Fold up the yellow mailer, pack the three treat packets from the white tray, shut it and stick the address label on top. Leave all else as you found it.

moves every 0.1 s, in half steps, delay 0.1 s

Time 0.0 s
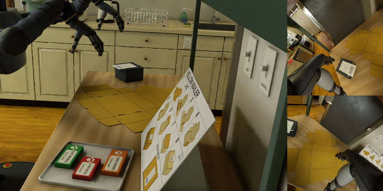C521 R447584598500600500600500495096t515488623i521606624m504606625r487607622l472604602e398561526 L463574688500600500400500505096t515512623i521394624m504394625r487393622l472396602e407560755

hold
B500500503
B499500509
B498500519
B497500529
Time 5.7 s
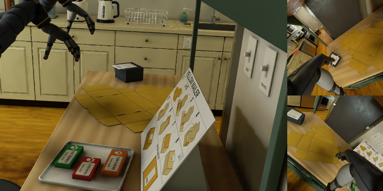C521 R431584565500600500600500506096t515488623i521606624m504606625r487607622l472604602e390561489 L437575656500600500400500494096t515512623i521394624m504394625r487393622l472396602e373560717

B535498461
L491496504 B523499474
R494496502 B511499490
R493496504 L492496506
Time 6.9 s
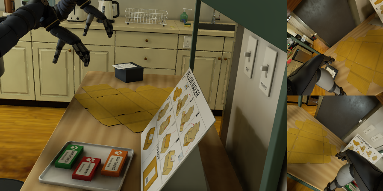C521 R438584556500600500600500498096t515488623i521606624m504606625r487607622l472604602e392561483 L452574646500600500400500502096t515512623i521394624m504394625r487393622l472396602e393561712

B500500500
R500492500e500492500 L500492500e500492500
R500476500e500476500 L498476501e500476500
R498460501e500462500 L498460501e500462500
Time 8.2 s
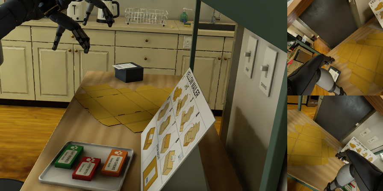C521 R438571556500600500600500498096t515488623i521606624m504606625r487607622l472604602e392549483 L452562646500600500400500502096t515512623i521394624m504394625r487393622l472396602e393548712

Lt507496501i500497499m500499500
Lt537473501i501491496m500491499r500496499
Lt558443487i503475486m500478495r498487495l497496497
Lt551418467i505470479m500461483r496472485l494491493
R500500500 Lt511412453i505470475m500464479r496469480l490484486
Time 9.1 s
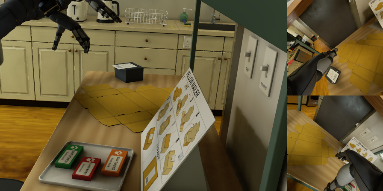C521 R439571556500600500600500498096t515488623i521606624m504606625r487607622l472604602e392549483 L452562646500600500400500502031t562400576i526360601m504348603r483358601l462382591e393548712

Lt491511514i502518514m501585516r503561520l502525513
Lt483517516i502525517m501607475r506598492l511566504
Lt475517511m501578444r506587450l516577471
Lt482512505i501510505r504544439l511551452
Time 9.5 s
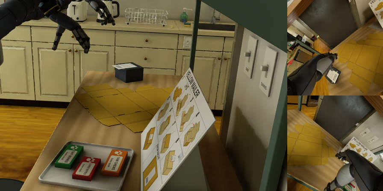C521 R439571556500600500600500498096t515488623i521606624m504606625r487607622l472604602e392549483 L452562646500600500400500502000t547412592i529380617m505449605r488440611l470430605e393548712

Lt490506501i500507503l507516461
Lt499503500m500500493
Lt500502501m500499495l501499495
Rt507504501i500503499m500501500 Lt500502500m500499496l501499496
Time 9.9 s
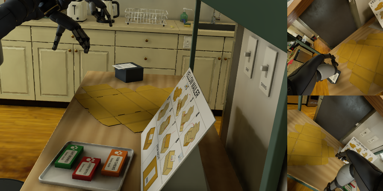C521 R439571556500600500600500498096t515488623i521606624m504606625r487607622l472604602e392549483 L452562646500600500400500502000t533421594i529390621m506460566r490463559l478464558e393548712

Rt537527501i501509496m500509499r500504499 Lt500501500
Rt558557487i503525486m500522495r499513495l497504497
Rt551582467i505530479m500539482r496528485l494509493
Rt511588453i505530475m500536479r495531480l490516486
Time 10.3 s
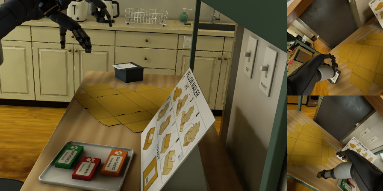C521 R439571556500600500600500498083t564524619i523621617m504622623r487615619l471605602e392549483 L452562646500600500400500502000t533422594i529390621m506460564r490463559l478463555e393548712

Rt486562463i503516485l491516485
Rt480533480i501505495r499509492l494508492
Rt488511495i501502498m501499501
Rt495497506i501492507m501475517r501487510l499499500
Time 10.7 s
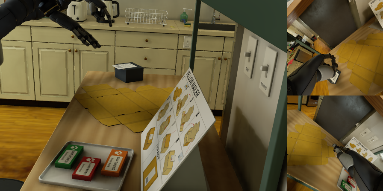C521 R439571556500600500600500498030t561601576i526640602m504652604r483642601l462617592e392549483 L452562646500600500400500502000t533422594i529390621m506460564r490463559l478463555e393548712

Rt490489513i502482514m501418517r503443521l502475513
Rt483483516i502475517m501394476r506403494l511434504
Rt475483512m501420445r506412454l516423471
Rt477491506m501468445r504453439l511449452
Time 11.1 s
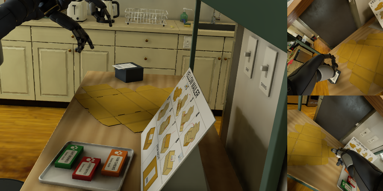C521 R439571556500600500600500498000t547585595i529617618m505544591r489546599l471552597e392549483 L452562646500600500400500502000t533422594i529390621m506460564r490463559l478463555e393548712

Ri500497502l507484461
Ri500495502m500500491l503500486
Rt502493497r500501496l501501495
R499500503l500501496
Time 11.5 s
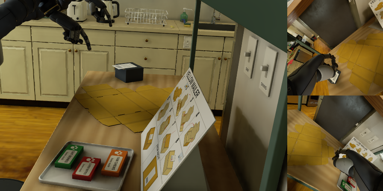C521 R439571556500600500600500498000t532581595i529612620m506540565r490537560l478537558e392549483 L452562646500600500400500502000t533422594i529390621m506460564r490463559l478463555e393548712

R500502507504500502500t500497500l500500498
R500506514511500502500t500498500l500500498
R498508523518502505500
R497512531526502509500e501512497
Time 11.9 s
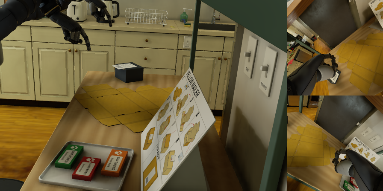C521 R438572559498600508600502498000t533578594i529610621m506540564r490538559l478537555e392551483 L452562646500600500400500502000t533422594i529390621m506460564r490463559l478463555e393548712

R497512543532504512500e501510497
R496512551539506515500e504516502
R494510559546508518500e504528499
R493504565552510523500e504530499
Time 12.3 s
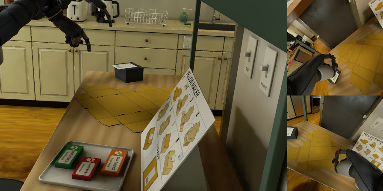C521 R437574569489594531599513496000t533578594i529610621m506540564r490538559l478537554e393553483 L452562646500600500400500502000t533422594i529390621m506460564r490463559l478463555e393548712

R492498568558512529500e503528501
R491490569564516534500e501534497
R492478568571520541500e501538497
R499466563576522548500e498542497
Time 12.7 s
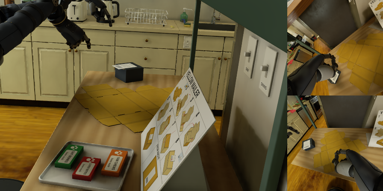C521 R435571588474560576591542498000t533578594i529610621m506540564r490538559l478537554e394561483 L452562646500600500400500502000t533422594i529390621m506460564r490463559l478463555e393548712

R508458555577526554500e498542501
R517448544580528562500e497546499
R529442529584530569500e492546496
R546440508586532575500e492548498
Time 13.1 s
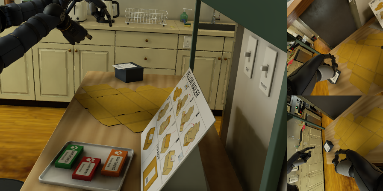C521 R438558599480494598564575517000t533578594i529610621m506540564r490538559l478537554e393571483 L452562646500600500400500502000t533422594i529390621m506460564r490463559l478463555e393549712

R563442487589532580500e488550501
R578454465591530586500e487554502
R590470444592530587500
R602492422595532588500
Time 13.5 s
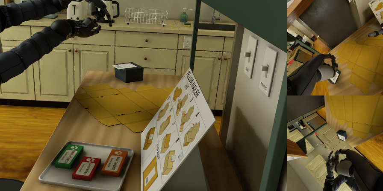C521 R457545592527435571522576562000t533578594i529610621m506540564r490538559l478537554e391581483 L452562646500600500400500502000t533422594i529390621m506460564r490463559l478463555e393548712

R606516403598532589500
R605544387599532587500
R596566378600534585500e477546501
R582570385601532579500e485532503
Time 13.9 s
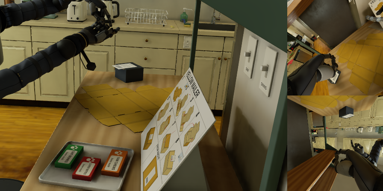C521 R482553565582443507507521597000t533578594i529610621m506540564r490538559l478537554e386592484 L452562646500600500400500502000t533422594i529390621m506460564r490463559l478463555e393548712

R558540421597522565500e503518512
R535506467586512553500
R521492498574506546500
R513500508567504546500
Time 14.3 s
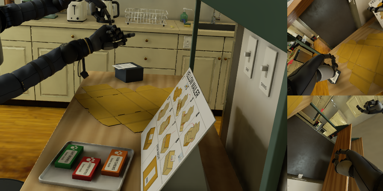C521 R492559554596492474521463590000t533578594i529610621m506540564r490538559l478537554e389594487 L452562646500600500400500502000t533422594i529390621m506460564r490463559l478463555e393548712

R510518508565504550500
R507538503562506553500
R501554502558510555500e514498514
R492562506554510555500e512498514
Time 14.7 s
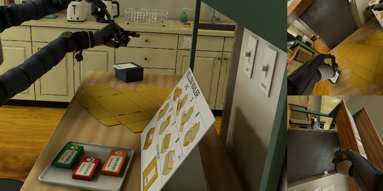C521 R493569555588542478546438564000t533578594i529610621m506540564r490538559l478537554e393593491 L452562646500600500400500502000t533422594i529390621m506460564r490463559l478463555e393548712

R484564508547510555500e509502513
R478570507541512554500e506506513
R476576499538516554500e504510509
R473578492533518550500e499512506
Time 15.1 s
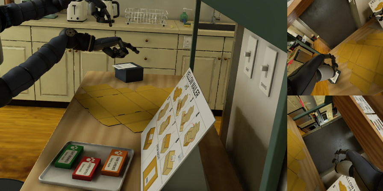C521 R489584557565575489572444542000t533578594i529610621m506540564r490538559l478537554e394594493 L452562646500600500400500502000t533422594i529390621m506460564r490463559l478463555e393548712

R470574491527518547500
R471564493522516540500
R472552495517514532500
R476538497512510525500
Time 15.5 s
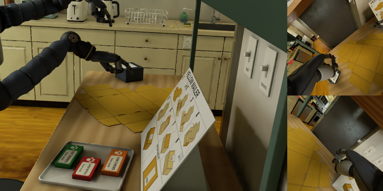C521 R481600555536593500591465522000t533578594i529610621m506540564r490538559l478537554e394597494 L452562646500600500400500502000t533422594i529390621m506460564r490463559l478463555e393548712

R483526497508506519500
R489516498505504511500
R494506499502502506500
hold
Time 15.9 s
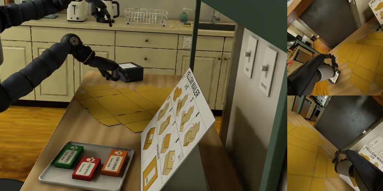C521 R477606555524597504596476516000t533578594i529610621m506540564r490538559l478537554e393599495 L452562646500600500400500502000t533422594i529390621m506460564r490463559l478463555e393548712

R500500500500500500500
hold
R503500501 L500502500
R542516501499504498500 L503544508498510497500
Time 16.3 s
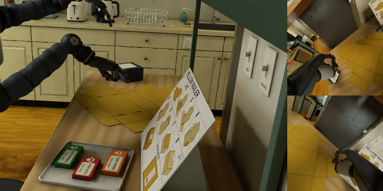C521 R477606555524597504596476516000t533578594i529610621m506540564r490538559l478537554e393599495 L452562646500600500400500502000t533422594i529390621m506460564r490463559l478463555e393548712

R595542506501506497500 L507602517497522492500
R617560513501508497500 L513634527498528489500
R610566518499508496500 L518636531496530491500
R590566519499508496500 L519626528496530491500e443550538
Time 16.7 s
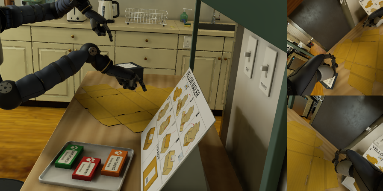C521 R500617557525597503596475510000t533578594i529610621m506540564r490538559l478537554e401600508 L455587651506600497402506521000t533422594i529390621m506460564r490463559l478463555e384563722

R570568518501508494500 L519618525497532488500
R554570519 L524612525497532488500
R543574522 L529610529495530489500
R527552515 L534604530495528489500
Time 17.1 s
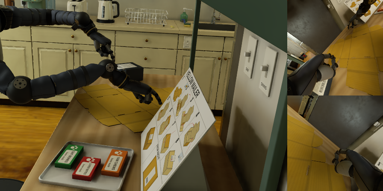C521 R512632561527596502596473507000t533578594i529610621m506540564r490538559l478537554e405600521 L460612656512599493411514543000t533422594i529390621m506460564r490463559l478463555e375571726

R509522506 L534596530497528488500
R500502500 L533584524497520492500
L532572519
L523548513e513512491
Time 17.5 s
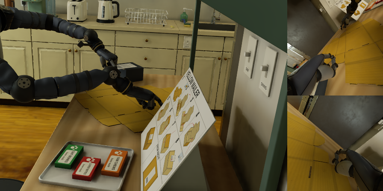C521 R514635562527596502596472507000t533578594i529610621m506540564r490538559l478537554e405601523 L468631662516598489419520555000t533422594i529390621m506460564r490463559l478463555e375577725

L512522507
hold
Ll499499501
hold
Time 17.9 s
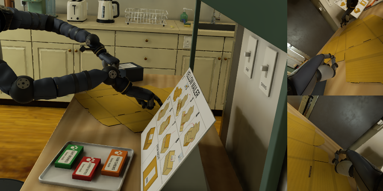C521 R513635562528596502596472507000t533578594i529610621m506540564r490538559l478537554e405601523 L469633662518598490419521555000t533422594i529390621m506460564r491463559l479463553e376577725

hold
R504504502 Ll499499502
R507504503
R507504503
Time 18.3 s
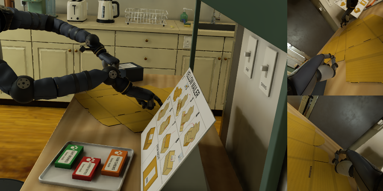C521 R514635562528596502596472507000t533578594i529610621m506540564r490538559l478537554e405601523 L469633662519598490419521555000t533422594i529390621m506460564r490463559l479462554e376577725

Ll499500502
hold
Ll498500503
R503508501 L502514503
R501530502 L502536503
R498550501 L499558503499500506500
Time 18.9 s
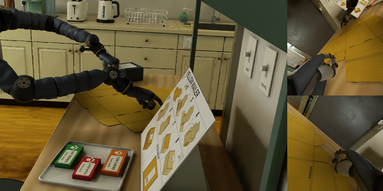C521 R514636562528596502596472507000t533578594i529610621m506540564r490538559l478537554e405602524 L469633662520598490419522554000t533422594i529390621m506460564r490463559l478463555e376578725

R497550499 L496568501
R493534497e491512487 L498538497
R486514493 L489520498
R478506488 L481508493
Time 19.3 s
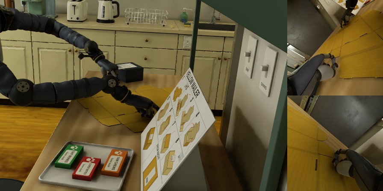C521 R512644561528596502596472507000t533578594i529611620m506540564r490538559l478537554e403605522 L467643662519598491419521554000t533422594i529390621m506460564r490463559l477462556e375581724

R468504485498502501500 L473502489498502504500l501500499
R459504482 L472502490499504503500i500502501l502500498
R454504482i499497502 L481502496499506503500
R453504481501498502500 L488502501501506502500i500503502
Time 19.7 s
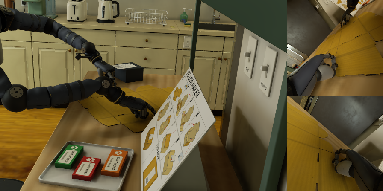C521 R506644559528596501596472506000t533578594i529613620m506540564r490538559l478537554e399608516 L463643660517598489419520555000t533422594i529388620m506460564r490463559l478462556e373581725

R450502476499490503500i499495502 L492502503501504502500
R444502467499482506500 L494502502501504502500i501504502
R441502462499478506500i500493503 L493500500501506502500i501505502
R438502462499476506500i500493503 L493502500i501505502
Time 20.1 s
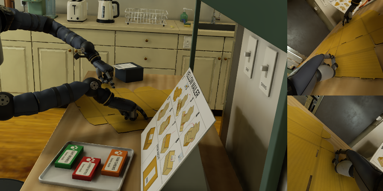C521 R495644554527596503595473513000t533578594i529613620m506540564r490538559l478537554e391611505 L461643661516598489421520558000t533422594i528388621m506460564r490463559l478462555e372580726

R437502463500474507500 L494502499501504502500i501505501
R432502464500474507500i499493502e457470428 L493502497501506502500
R432502464498474508500 L492502496
R432502464497472507500 L492502496502504503500
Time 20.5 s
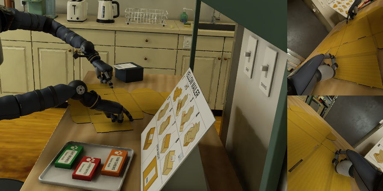C521 R481644546524597507592475530000t533578594i529611621m506540564r490538559l478537554e381607489 L459643660515598488423520561000t533422594i529390621m506460564r490463559l478462555e372579726

R433504468497472507500i500494502 L491502494502506503500
R434504470497474507500 L490502492
R436504473497474507500 L489504491503504501500
R440504475497476507500 L489504491503506501500
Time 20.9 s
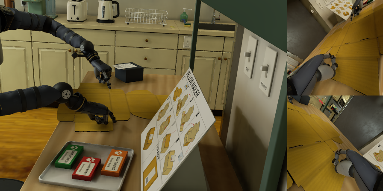C521 R467643539520598510585478548000t533578594i528610621m506540564r490538559l478537554e371600477 L457642659514598488425519563000t533422594i529391621m506460564r490463559l478462555e371579727

R445504479497478507500i501493502 L487502492501508502500
R448504484497480507500 L486502493
R454504490499486506500 L479504494502504503500
R462506494498490504500i501494502 L476502497i500503502
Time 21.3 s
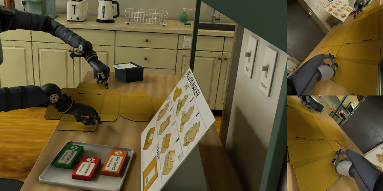C521 R455642534516598511577481561000t533578594i528609621m506540564r490538559l478537554e363593470 L455642658514598488427519566000t533422594i529391621m506460564r490463559l478462555e371579727

R470506498 L476502499501502502500
R477506501 L478504500
R487504502 L487502499i501502501
R496496501i501495502 L497494499
